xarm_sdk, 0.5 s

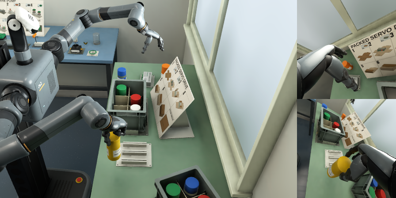R 490 -251 1096, -1 -2 -100, 54 84 -2, 32, tips 15 13 124, 27 79 125, 6 45 63, -14 43 56. L 603 390 1174, 0 1 -100, -87 -50 0, 96, tips 17 13 122, 29 -106 123, 6 -107 125, -18 -107 121. Base. Camera 650 -1011 1894, -3 79 -61, 100 7 4
right.set_servo_cartesian([489.9, -250.9, 1096.2, -179.0, 0.1, 147.6])
right.set_gripper_position(288)
right.move_thumb(15.5, 13.4, 123.5)
right.move_index(26.5, 79.5, 125.0)
right.move_middle(5.6, 45.3, 63.2)
right.move_ring(-13.6, 42.9, 55.9)
left.set_servo_cartesian([603.3, 389.7, 1173.7, -179.9, 0.6, -60.1])
left.set_gripper_position(850)
left.move_thumb(16.9, 12.6, 122.0)
left.move_index(29.1, -106.0, 123.5)
left.move_middle(5.6, -106.9, 124.6)
left.move_ring(-18.0, -107.0, 121.0)
base.move(0.0, 0.0, 0.0)

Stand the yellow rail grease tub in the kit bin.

right.set_servo_cartesian([480.3, -135.0, 1123.0, -179.7, 0.3, 144.6])
right.set_gripper_position(152)
right.move_thumb(20.5, 39.7, 118.6)
right.move_index(24.5, 52.9, 118.9)
right.move_middle(5.6, 44.8, 63.5)
right.move_ring(-13.4, 42.5, 56.3)
left.set_servo_cartesian([603.1, 390.1, 1173.7, -180.0, 0.5, -60.1])
